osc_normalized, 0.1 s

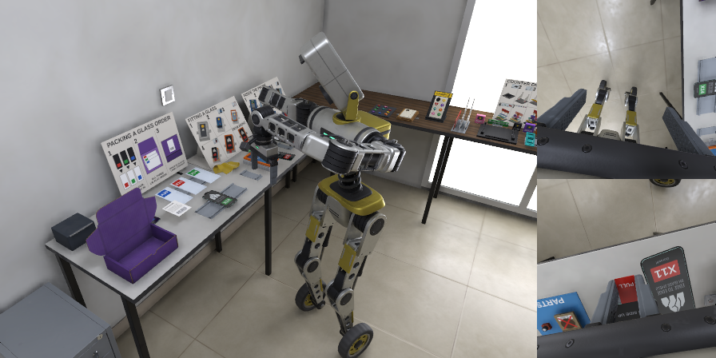R -193 -599 66, 0 0 -100, 91 42 0, 25. L 403 -5 356, 0 0 -100, 0 -100 0, 110. Base. Camera 990 938 1021, -46 -71 -53, -84 54 0

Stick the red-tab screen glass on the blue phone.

[0.119, 0.051, 0.003, 0.000, 0.000, 0.000, 1.00, 0.000, 0.000, 0.000, 0.000, 0.000, 0.000, -1.00, 0.000, 0.000, 0.000]
